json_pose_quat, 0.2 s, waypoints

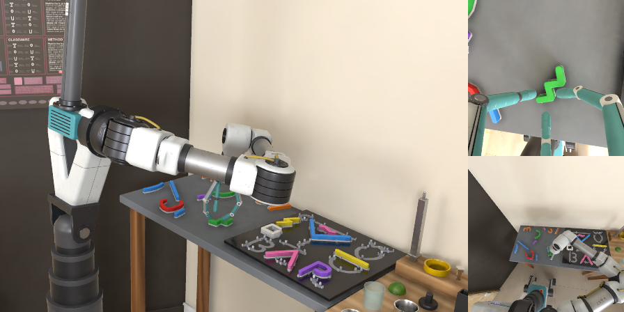R 432 -155 41, 3 27 -96, -55 -80 -24, 37, tips 0 -24 199, 22 12 199, -22 13 199. Base. Camera -766 -1399 833, 67 66 -32, 71 -70 5
{"arm": {"position": [0.432, -0.155, 0.041], "rotation": [0.132, -0.949, 0.286, 0.026], "gripper": 0.037, "thumb": [0.000, -0.024, 0.199], "index": [0.022, 0.012, 0.199], "middle": [-0.022, 0.013, 0.199]}, "base": [0.000, 0.000, 0.000]}

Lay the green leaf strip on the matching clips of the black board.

{"arm": {"position": [0.430, -0.156, 0.023], "rotation": [0.128, -0.949, 0.286, 0.024], "gripper": 0.028, "thumb": [0.000, -0.020, 0.199], "index": [0.018, 0.010, 0.199], "middle": [-0.018, 0.011, 0.199]}}
